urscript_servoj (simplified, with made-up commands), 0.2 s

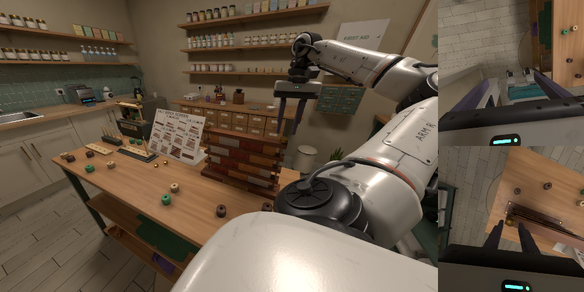R joints 57 133 -45 89 -67 108 -134, 118 -641 320, 1 0 -100, 98 22 1, 42. L joints 162 10 -126 68 -22 107 -135, 360 85 493, 0 0 -100, 0 -100 0, 128. Torso joints 391. Base. Head -63 29. Camera 109 -81 527, 40 -78 -48, -89 -45 0
right: servoj([1.0012, 2.3244, -0.7922, 1.5550, -1.1749, 1.8868, -2.3440])
right: rq_move(171)
left: servoj([2.8209, 0.1707, -2.2027, 1.1885, -0.3758, 1.8707, -2.3580])
left: rq_move(0)
set_torso([0.391])
set_base([0.000, 0.000, 0.0000])
set_head([-1.0987, 0.4992])

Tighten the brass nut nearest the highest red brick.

right: servoj([0.9954, 2.3202, -0.7890, 1.5537, -1.1754, 1.8868, -2.3407])
left: servoj([2.8147, 0.1681, -2.2041, 1.1817, -0.3769, 1.8725, -2.3611])
set_base([-0.007, 0.000, 0.0003])
